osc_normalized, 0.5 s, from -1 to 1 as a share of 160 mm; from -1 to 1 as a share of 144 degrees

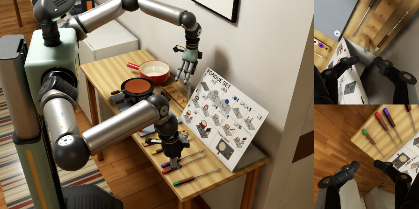R 482 -426 203, 24 24 -94, 30 90 31, 26, tips 0 -23 145, 23 102 129, 0 21 147, -23 103 129. L 662 144 211, -1 0 -100, 65 76 0, 28, tips 0 24 144, 23 -103 129, 0 -21 146, -23 -99 132. Base. Camera 265 -1345 1135, 12 80 -59, 99 -16 -1

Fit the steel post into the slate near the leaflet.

[-0.002, 0.002, 0.002, 0.000, 0.000, 0.000, 0.59, 0.000, 0.000, 0.000, 0.000, 0.000, 0.000, 0.000, 0.000, 0.000, 0.000, 0.000, 0.000, 0.019, -0.029, -0.065, 0.001, 0.001, 0.002, 0.53, 0.000, 0.000, 0.000, 0.000, 0.000, 0.000, 0.000, 0.000, 0.000, 0.000, -0.006, -0.006, 0.000, 0.000, 0.000]
